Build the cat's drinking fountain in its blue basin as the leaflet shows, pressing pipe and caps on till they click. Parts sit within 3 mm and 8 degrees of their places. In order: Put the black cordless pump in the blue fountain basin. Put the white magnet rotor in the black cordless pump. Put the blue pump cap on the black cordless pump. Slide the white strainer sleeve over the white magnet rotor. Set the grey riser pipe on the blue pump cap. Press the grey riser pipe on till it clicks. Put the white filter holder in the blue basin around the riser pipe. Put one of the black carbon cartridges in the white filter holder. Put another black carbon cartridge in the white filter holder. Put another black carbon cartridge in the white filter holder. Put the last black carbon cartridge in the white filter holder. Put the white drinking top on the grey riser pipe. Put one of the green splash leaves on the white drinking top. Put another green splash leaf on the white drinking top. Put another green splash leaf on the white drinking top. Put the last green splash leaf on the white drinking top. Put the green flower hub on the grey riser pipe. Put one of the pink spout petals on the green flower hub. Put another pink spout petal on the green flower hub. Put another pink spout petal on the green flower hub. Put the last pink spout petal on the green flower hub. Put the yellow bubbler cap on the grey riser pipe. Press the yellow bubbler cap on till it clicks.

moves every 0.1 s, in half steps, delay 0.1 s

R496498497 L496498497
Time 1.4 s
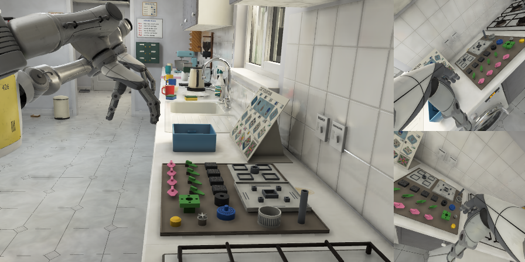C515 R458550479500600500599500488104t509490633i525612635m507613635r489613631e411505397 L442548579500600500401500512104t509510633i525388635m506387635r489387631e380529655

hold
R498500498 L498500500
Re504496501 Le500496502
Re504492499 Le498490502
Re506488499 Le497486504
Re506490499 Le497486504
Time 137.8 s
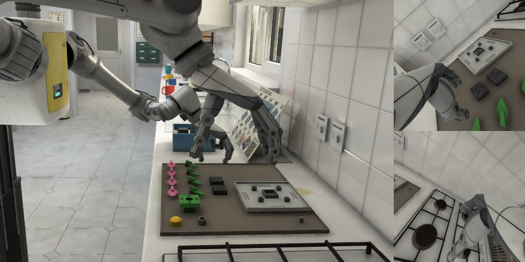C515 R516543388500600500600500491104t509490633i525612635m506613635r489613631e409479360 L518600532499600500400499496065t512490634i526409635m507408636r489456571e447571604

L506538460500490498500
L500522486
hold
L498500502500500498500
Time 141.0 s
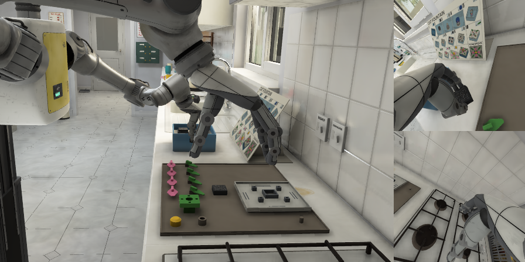C515 R516543389500600500600500492104t509490633i525612635m506613635r489613631e409480360 L500590587503600493450495413038t514477634i526423635m507422635r489453560e433552637

L460476624496446499500t501474493i499514497m499513496e455412572
L458484625498446500500t501475493i498512497m500512496e451398570
L458492623498446500500t501478495i499511498m500511497e453390560
L461512614496448499500t501479495m500510497e452430541
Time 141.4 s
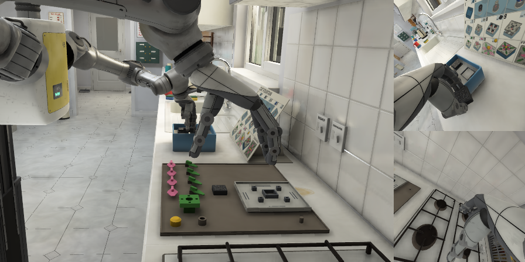C515 R515543388500600500600500492104t509490633i525612635m506613635r489613631e409479359 L492587612507599492488493401038t514477634i526423635m507422635r489453560e423532652

L468530596496456499500t500480495i499510498e456474524
L479542560500474500500t500481496m499509498
L490542527t500481496
L497528506t501479495m499510497
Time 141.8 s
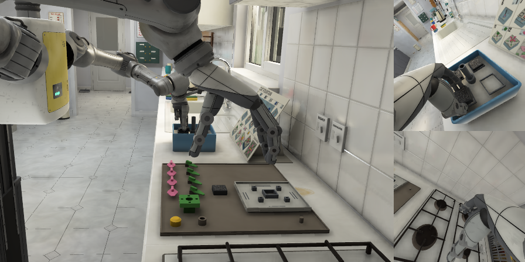C515 R515543389500600500600500491104t509490633i525612635m506613635r489613631e409479360 L488595626509599492509492401039t514478634i526423635m507422636r489453560e415530656

L498508500500500500500t501479495
Lt501479495
Lt501478495i499511498
Lt501477494m500511496
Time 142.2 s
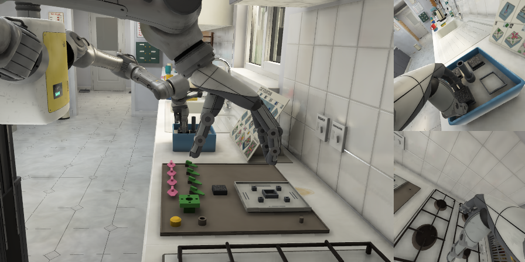C515 R515543388500600500600500492104t509490633i525612635m506613635r489613631e409479360 L488596626509599492509492401039t514477634i526423636m507422636r489453560e415530656

Lt501477494
L498502502t501477495m499511497
L498508502502500500500t501478495i498511497m499510497
L496510501t501478495
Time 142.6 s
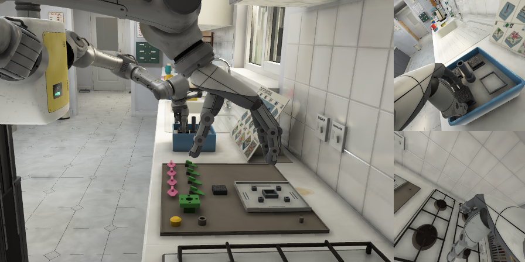C515 R515543388500600500600500492104t509490633i525612635m506613635r489613631e409479360 L488597626509599493509492401038t514477634i526423636m507422635r489453560e415531655

L496506501502500500500t501479495
L495502503t501477495
L491500507t501476494i499512498m500511497
L491502507502500502500t501475493i499512497
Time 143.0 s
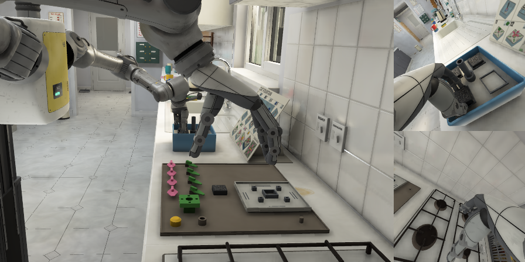C515 R515543388500600500600500492104t509490633i525612635m506613635r489613631e409479360 L487598627508599494509493401038t514477634i525423635m507422635r489453560e415531656

L495502503507500507500t501475493
L502504498510500512500t501476494
L507506495510500514500t501477494
L507504493508500511500t501476494
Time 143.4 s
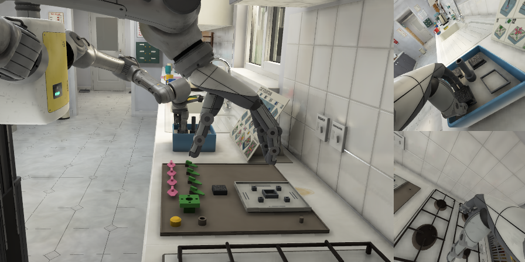C515 R515543388500600500600500491104t509490633i525612635m506613635r489613631e409479360 L487599627501600500509500400038t514477634i526423635m507422636r489453560e419534653

Lt501477494
Lt501477494
Lt501477494
Lt501477494
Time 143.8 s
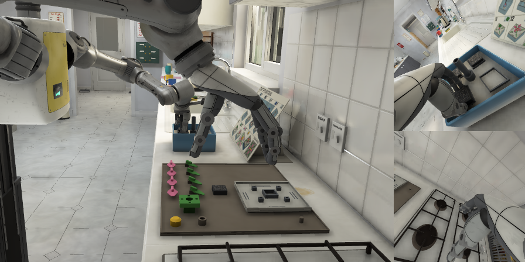C515 R515543389500600500600500492104t509490633i525612635m506613635r489613631e409479360 L488599626499600502509502400038t514477634i526423635m507422636r489453560e421534652

Lt501477494
Lt501477494
Lt501477494
L498500498t501477494
Lt501477494
Lt501477494
Lt501477494m499512496
Lt500483496i499509498m499509497
L498498500t500494499i500503499m500503499
Lt500501500i500499500m501500500
Lm501500500
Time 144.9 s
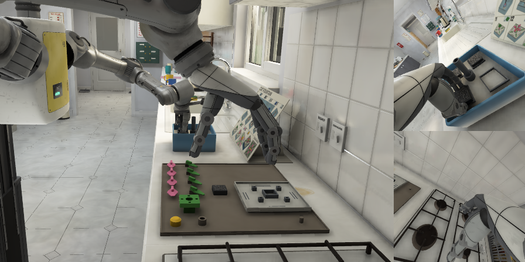C515 R515543389500600500600500492104t509490633i525612635m506613635r489613631e409479360 L488599626499600501509502400040t514477634i526421635m507421636r489453560e421534652

Lt500501500m500499500
Lt500502500i499500500
Lt499504500i500498500m499498500
Lt499509500i500494500m499494500r500501503
